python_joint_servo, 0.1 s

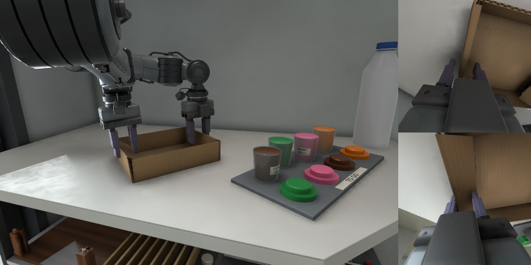R joints -1 17 -77 103 -14 -85 -7, 115 38 56, 4 2 -100, 99 14 4, 36. L joints -7 2 -31 92 20 -85 -71, 348 84 46, 1 0 -100, -99 -14 -1, 44. Torso joints 757. Base. Camera 70 -589 265, 37 89 -27, 92 -39 -3
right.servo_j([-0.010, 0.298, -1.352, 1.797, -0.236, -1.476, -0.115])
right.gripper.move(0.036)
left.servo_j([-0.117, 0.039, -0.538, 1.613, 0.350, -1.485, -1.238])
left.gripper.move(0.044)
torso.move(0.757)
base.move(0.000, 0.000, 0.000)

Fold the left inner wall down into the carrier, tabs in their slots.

right.servo_j([-0.002, 0.299, -1.357, 1.803, -0.235, -1.482, -0.111])
right.gripper.move(0.026)
left.servo_j([-0.114, 0.015, -0.512, 1.542, 0.326, -1.431, -1.240])
left.gripper.move(0.084)
torso.move(0.755)
